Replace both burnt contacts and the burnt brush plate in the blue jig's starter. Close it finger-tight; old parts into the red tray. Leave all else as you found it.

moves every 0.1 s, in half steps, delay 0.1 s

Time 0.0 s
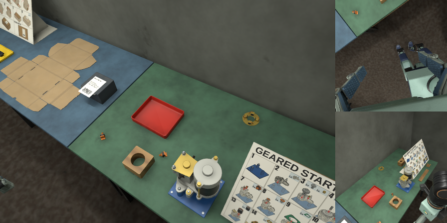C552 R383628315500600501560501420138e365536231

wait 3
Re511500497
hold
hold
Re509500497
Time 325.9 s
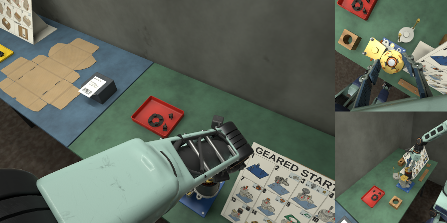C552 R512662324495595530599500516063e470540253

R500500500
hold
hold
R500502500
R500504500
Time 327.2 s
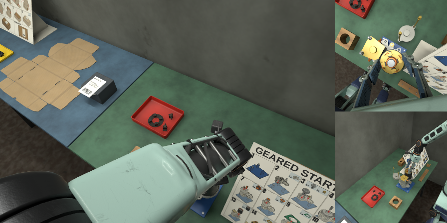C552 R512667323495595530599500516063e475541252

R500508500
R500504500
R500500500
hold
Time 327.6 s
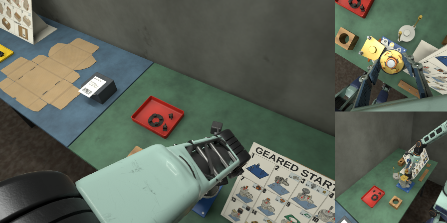C552 R512668324496595531599500516063e475541253

hold
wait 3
R500500500500500500513
hold
hold
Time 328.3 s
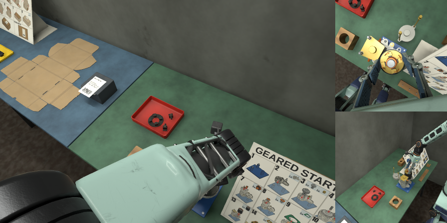C552 R512668324496595530599500516065e475541253

hold
hold
hold
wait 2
R500486500
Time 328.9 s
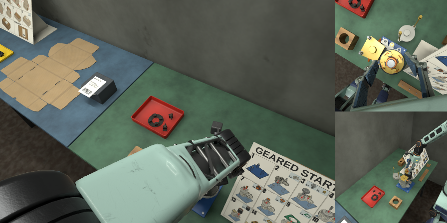C552 R512668324496595530599500516076e475541253

R500472500
R498464506497504501500
R498464514495510503470
R496480532492520506500
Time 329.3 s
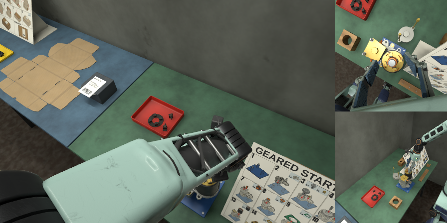C552 R512662324496595530599500513076e471540252

R496498553489532507500
R495512574484548510500
R498518585482560511500
R519530579480568510500
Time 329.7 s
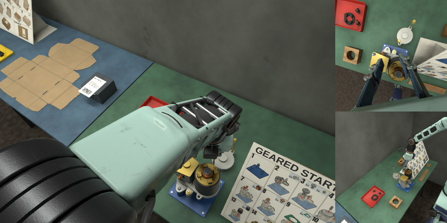C552 R511662337497598521598507484046e475542259

R546542567479574508500
R566552548480574504500
R575554534481566500500
R567544521486554498500
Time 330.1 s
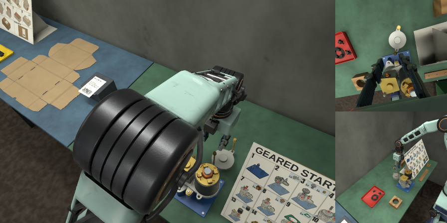C552 R523672351499600504573504431046e489555283

R550534514492540498500
R529526507496524499500
R512524502
R504516501501502498500
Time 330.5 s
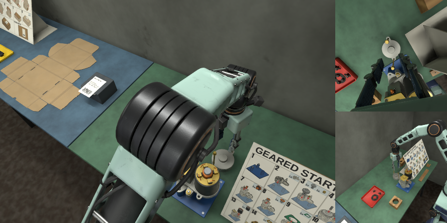C552 R530678353499600500558500418046e492561289

hold
hold
hold
R500514500
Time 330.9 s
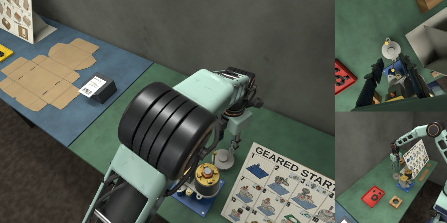C552 R530680353500600500557500418046e493562290

R500534500
R498566499
R498586499
R500584500
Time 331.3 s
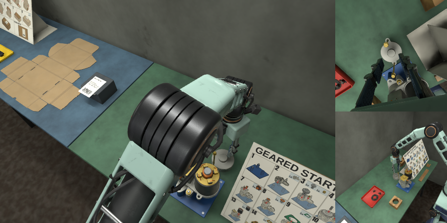C552 R530692353500600500557500418046e496568294

R500568500
R498548499
R499530497
R501516498
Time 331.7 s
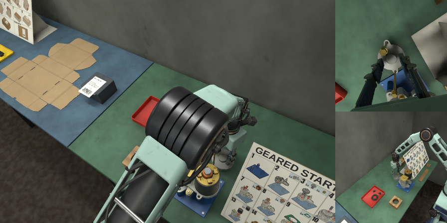C552 R530704353500600500558500418046e499573298

hold
hold
hold
R500500500500500500478
hold
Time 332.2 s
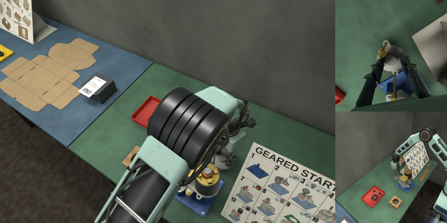C552 R530705353500600500557500418044e499574298

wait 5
R500500500500500500490
hold
hold
hold
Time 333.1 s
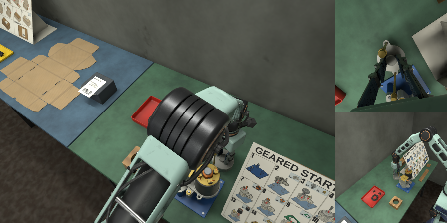C552 R530705353500600500557500418031e499574298

hold
hold
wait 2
R500488500
R500472500e500486487
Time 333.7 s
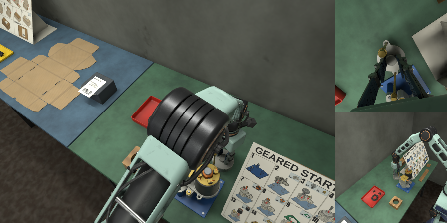C552 R530705353500600500557500418031e499573298

R500448500
R500432500
R499428502
R500436500
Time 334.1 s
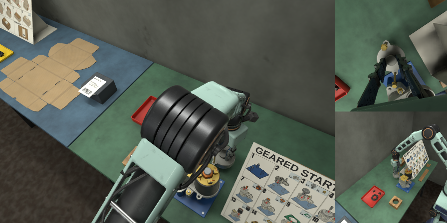C552 R530693353500600500558500418031e496567293

R502446501
R500452500
R500444500500498500500
R500426500500494500500
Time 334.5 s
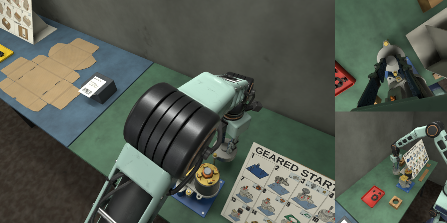C552 R530682353500600500557500418031e494563291

R500402500500490500500
R502384501500488500500
R502374501499486502500
R500374500499486502500
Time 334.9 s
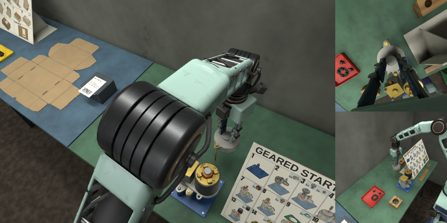C552 R530662353500600501563500422031e488556285

R499378497500486500500
R493388489500486500500
R483416474500486500500
R472440455498486499500
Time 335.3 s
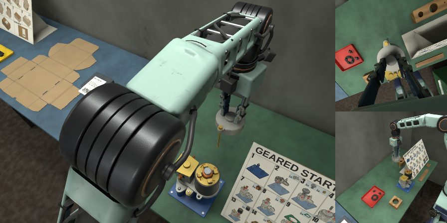C552 R530636352500600501571501429031e483550279

R455466429498488499500
R442486412499488502500
R440502405499488502500
R445514415499488502500
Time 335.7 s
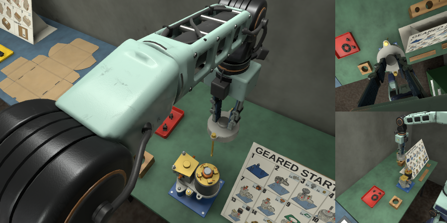C552 R519628335500600501578500438031e466540263

R463532440497490501500
R478548464
R490566484497498501500
R497578495
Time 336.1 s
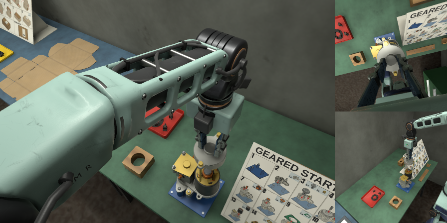C552 R512636324500600500582500442031e461538259

R498580499
R500572500
R498554499
R498532499
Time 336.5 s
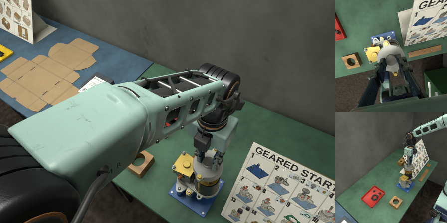C552 R511653323500600500582500443031e467540263

R500514500
hold
R500498500
hold
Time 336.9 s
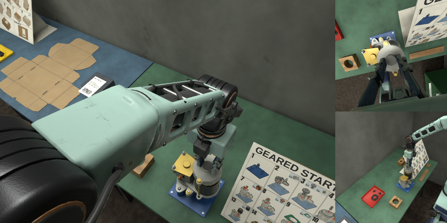C552 R511656323500600500582500443031e467540263

hold
hold
hold
R500502500
R502504501
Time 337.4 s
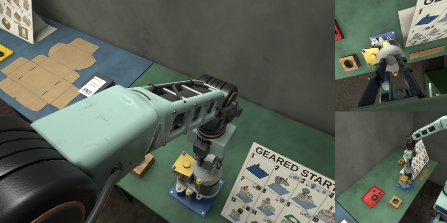C552 R511656323500600500582500443031e467540263

R502506501
R500506500
R498506499
R498504499
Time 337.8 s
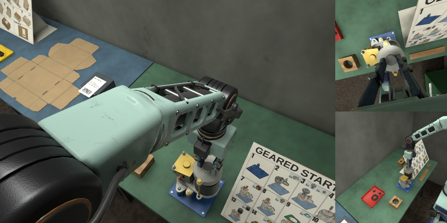C552 R511658324500600500582500443031e468540264

R500504500
R501506498
R501508498
R500510500
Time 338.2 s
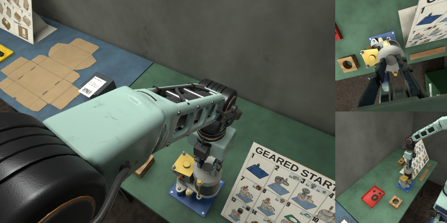C552 R511659323500600500582500443031e469541264

R499510502e509504497
R500508500
R501508498
R498508499502500501500
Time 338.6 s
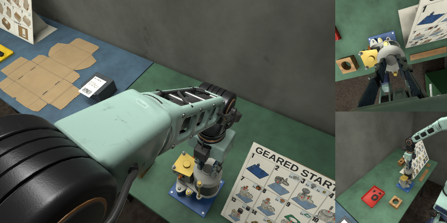C552 R512662323500600500582500442031e471541264

R497506501
R499504502
R499502502500498500500
hold
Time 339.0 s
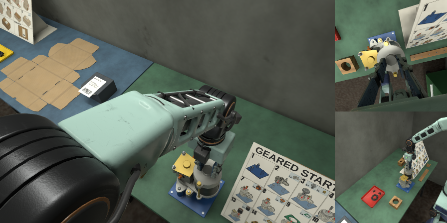C552 R512663323500600500582500442031e471541265

hold
R500498500500500500500
hold
hold
hold
R500500500500500500514
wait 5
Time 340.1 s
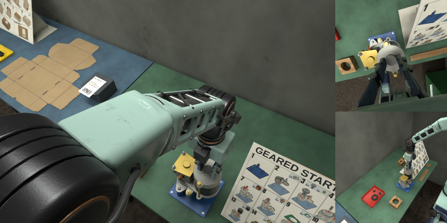C552 R512663323500600500582500442035e471542265

hold
hold
hold
hold
R500488500
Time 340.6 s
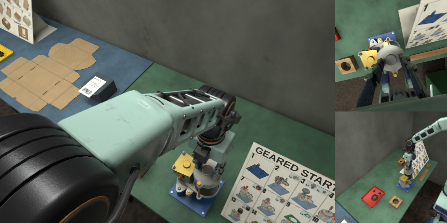C552 R512663323500600500582500442045e471541265

R497474501500498500474
R498466499500494500500
R499468497500486500500
R497480495500466500500
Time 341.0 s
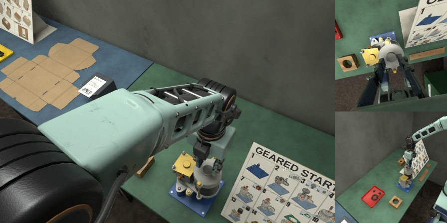C552 R511657323500600500584500445030e468541263

R494494492499442502500
R493500489499422502500
R491500489500410500500
R490500486502404501500
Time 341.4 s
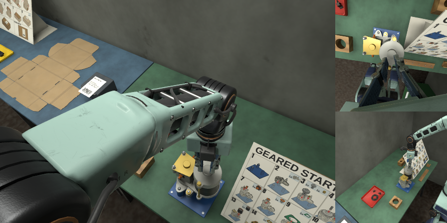C552 R510655321500600500600500499019e466539260

R490500486502404501500
R492500487500402500500
R492500487500402500500
R490500486500404500500
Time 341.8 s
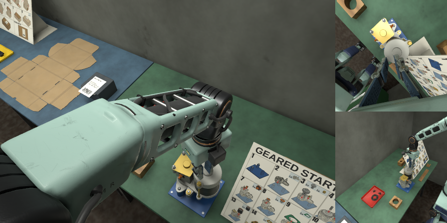C552 R508655319500600501581499559019e464539258

R490500486500404500500
R492500487500404500500
R492500487500406500500
R491500489500416500500
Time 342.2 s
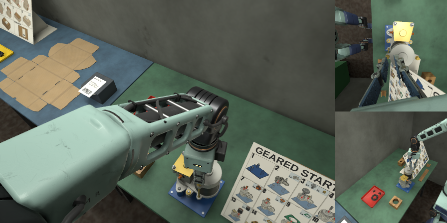C552 R506655315500600501513499599019e461538256

R492500491500428500500
R496506494499452502500
R497510497499476502500
R501508498500490500500
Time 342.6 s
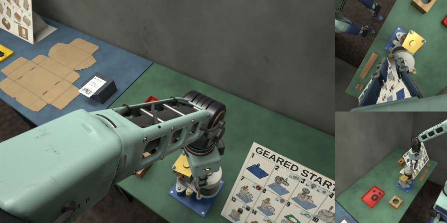C552 R505657314500600500475500597019e460538256

R500502500
R500500500
hold
R500502500500502500500
R500510500500506500500
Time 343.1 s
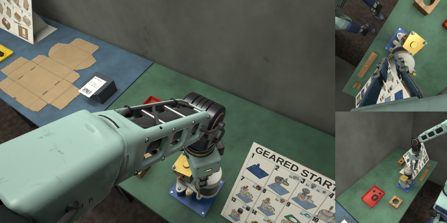C552 R505657314500600500474500596019e460538256

R501520498500508500500
R501524498
R500522500500502500500
R500512500
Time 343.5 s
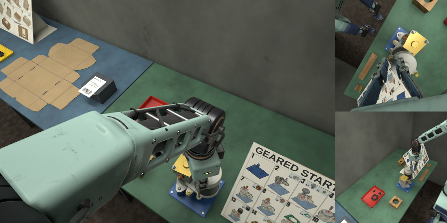C552 R505661313500600500478500597019e464539257

hold
R500500500
R500500500500500500487
hold
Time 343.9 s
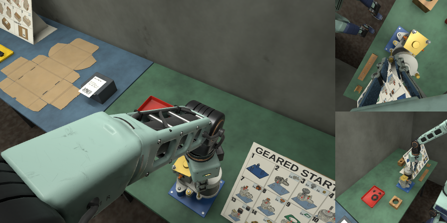C552 R505662313500600500478500598017e464539257

hold
hold
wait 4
R500500500
R500500500500504500500
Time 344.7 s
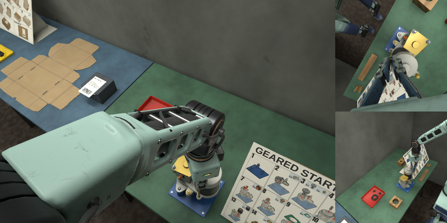C552 R505662314500600500478500598009e464539257

R500500500500524500500
R500500500500550500500
R500500500500582500500
R500502500498606499500
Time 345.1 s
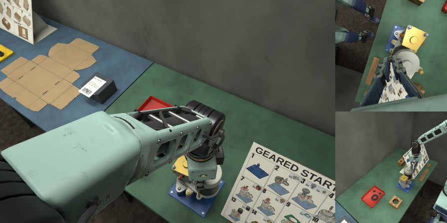C552 R505662314500600500505500600009e464539257

R500502500498614499500
R500502500498618499500
R500502500500618500500
R500502500500616500500
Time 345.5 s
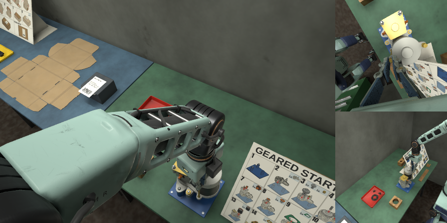C552 R505662314500600500585500552009e463539258

R500502500498618499500
R500502500498618499500
R500502500500618500500
R500502500500618500500
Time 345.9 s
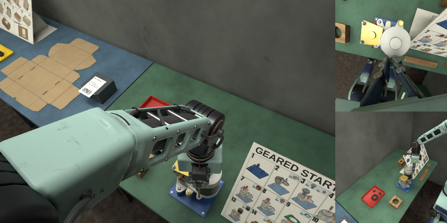C552 R505662314500600500598500478009e462539259

R500502500498620499500
R500502500498618499500
R500502500500616500500
R500502500500616500500
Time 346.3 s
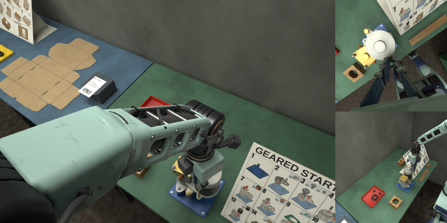C552 R505662314500600500533500406009e461538260

R500502500498616499500
R500502500498618499500
R500502500500620500500e503500497
R500502500501618498500
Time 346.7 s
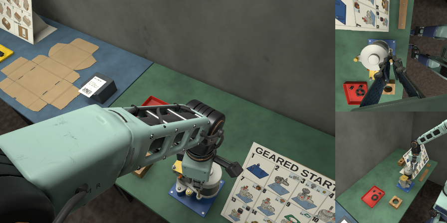C552 R505662314500600500448500414009e461539260

R500502500499618497500
R500502500498618499500
R500502500500618500500
R500502500500614500500
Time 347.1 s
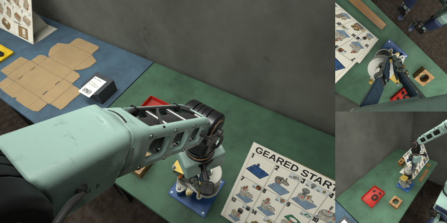C552 R505662314500600500401500487009e461538260

R500502500500592500500
R500502500500566500500
R500502500500536500500
hold
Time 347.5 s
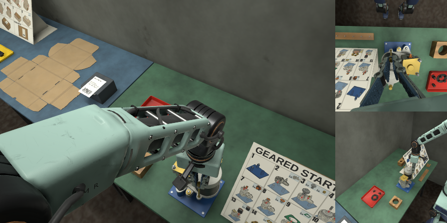C552 R505662314500600501407500538009e460538260

R500502500500502500500
hold
hold
R500502500500498500507
